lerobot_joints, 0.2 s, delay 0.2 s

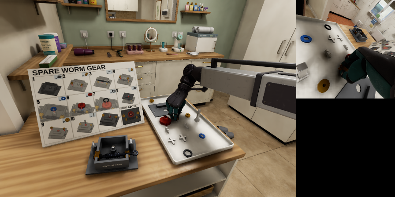R joints -26 79 204 34 -94 -114, 562 354 863, 0 0 -100, -74 67 0, 11, tips 15 35 121, 23 61 123, 6 60 123, -8 30 74, -17 31 66. Torso joints 696. Base. Camera -37 476 1297, 87 3 -50, 6 -100 4
{"j1.pos": -25.6, "j2.pos": 78.8, "j3.pos": 203.7, "j4.pos": 33.7, "j5.pos": -93.9, "j6.pos": -114.5, "grip.pos": 12, "thumb_x.pos": 15.2, "thumb_y.pos": 35.1, "thumb_z.pos": 121.3, "index_x.pos": 23.3, "index_y.pos": 61.5, "index_z.pos": 122.7, "middle_x.pos": 6.0, "middle_y.pos": 60.3, "middle_z.pos": 122.6, "ring_x.pos": -8.0, "ring_y.pos": 30.1, "ring_z.pos": 74.3, "little_x.pos": -17.0, "little_y.pos": 31.0, "little_z.pos": 66.2, "t1.pos": 696.1, "forward.pos": 0.0, "left.pos": 0.0, "turn_left.pos": 0.0}

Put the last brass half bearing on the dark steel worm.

{"j1.pos": -25.6, "j2.pos": 80.1, "j3.pos": 201.1, "j4.pos": 33.8, "j5.pos": -95.0, "j6.pos": -113.8, "grip.pos": 0, "thumb_x.pos": 16.0, "thumb_y.pos": 45.9, "thumb_z.pos": 117.3, "index_x.pos": 22.4, "index_y.pos": 55.9, "index_z.pos": 121.7, "middle_x.pos": 6.0, "middle_y.pos": 53.3, "middle_z.pos": 120.7, "ring_x.pos": -7.8, "ring_y.pos": 28.4, "ring_z.pos": 68.0, "little_x.pos": -15.7, "little_y.pos": 30.3, "little_z.pos": 59.3, "t1.pos": 696.1, "forward.pos": 0.0, "left.pos": 0.0, "turn_left.pos": 0.0}
